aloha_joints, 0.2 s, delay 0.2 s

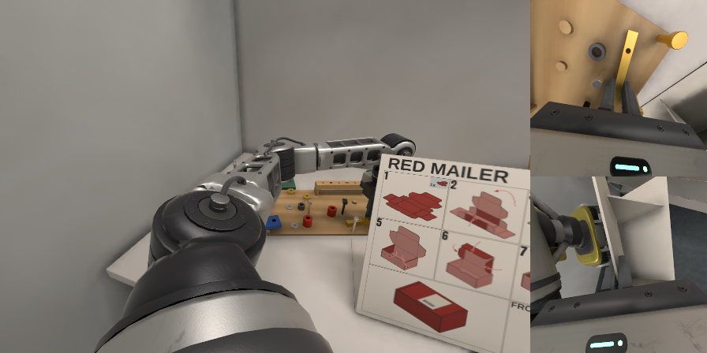R joints 129 50 -116 126 -31 74 -25, 242 -111 174, -46 35 -81, 87 0 -49, 3. L joints 72 61 -67 77 -100 95 9, 488 425 28, 0 0 -100, -9 -100 0, 13. Torso joints 325. Base. Head 74 29. Camera 66 87 405, 25 84 -48, 96 -28 0
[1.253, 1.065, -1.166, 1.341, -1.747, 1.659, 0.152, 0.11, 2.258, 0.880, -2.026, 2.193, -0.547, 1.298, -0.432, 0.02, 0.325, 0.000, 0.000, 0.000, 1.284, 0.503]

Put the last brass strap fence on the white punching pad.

[1.324, 1.064, -1.144, 1.344, -1.735, 1.750, 0.155, 0.00, 2.258, 0.880, -2.025, 2.190, -0.541, 1.304, -0.433, 0.00, 0.325, 0.000, 0.000, 0.000, 1.283, 0.503]
